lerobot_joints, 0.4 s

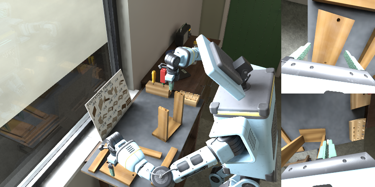R joints 112 35 -80 102 97 -103 68, 465 -154 1099, 0 -1 -100, 0 -100 1, 6. L joints 75 45 -51 75 64 -97 18, 556 391 905, -1 0 -100, -3 -100 0, 110. Torso joints 472. Base. Camera 37 1062 2078, 37 -69 -62, -89 -45 -4
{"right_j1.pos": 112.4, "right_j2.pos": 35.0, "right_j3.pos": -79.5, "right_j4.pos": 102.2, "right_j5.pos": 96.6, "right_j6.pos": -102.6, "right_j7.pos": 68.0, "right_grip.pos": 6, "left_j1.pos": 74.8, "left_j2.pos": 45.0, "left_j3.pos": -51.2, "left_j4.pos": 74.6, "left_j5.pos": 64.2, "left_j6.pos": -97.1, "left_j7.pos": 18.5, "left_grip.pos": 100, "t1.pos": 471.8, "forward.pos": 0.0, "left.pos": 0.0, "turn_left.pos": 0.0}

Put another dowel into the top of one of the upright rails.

{"right_j1.pos": 119.5, "right_j2.pos": 20.6, "right_j3.pos": -81.3, "right_j4.pos": 94.8, "right_j5.pos": 102.3, "right_j6.pos": -102.0, "right_j7.pos": 76.0, "right_grip.pos": 0, "left_j1.pos": 74.8, "left_j2.pos": 45.0, "left_j3.pos": -51.2, "left_j4.pos": 74.7, "left_j5.pos": 64.2, "left_j6.pos": -97.0, "left_j7.pos": 18.5, "left_grip.pos": 100, "t1.pos": 471.9, "forward.pos": 0.0, "left.pos": 0.1, "turn_left.pos": 0.0}
